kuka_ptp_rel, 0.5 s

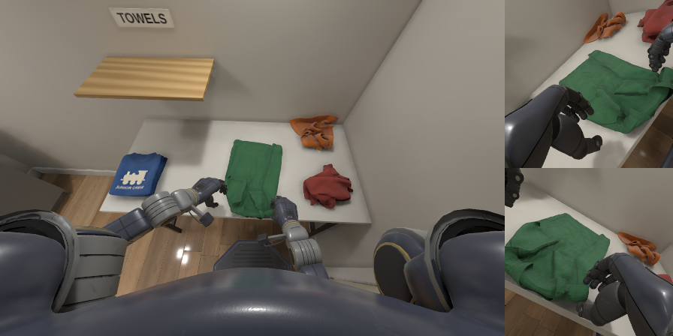R joints 10 -51 -20 118 -15 -18 13, 281 -82 43, 24 20 -95, 97 -4 23, 30, tips 15 24 124, 21 69 126, 4 69 125, -13 70 121, -28 72 109. L joints -82 -54 42 129 18 -43 34, 313 121 102, 2 -17 -99, -89 44 -9, 36, tips 15 -21 124, 21 -72 125, 4 -72 125, -12 -73 121, -27 -74 110. Torso joints 630. Base. Head 0 60. Camera 98 1 695, 50 0 -87, 0 -100 0

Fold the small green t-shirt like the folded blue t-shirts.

R: PTP_REL {A1 -15.82, A2 8.07, A3 7.25, A4 8.03, A5 10.32, A6 -18.43, A7 -6.06}
R: GRIP(30.1)
L: PTP_REL {A1 -0.05, A2 0.03, A3 0.05, A4 -0.02, A5 0.03, A6 -0.04, A7 0.00}
L: GRIP(35.9)
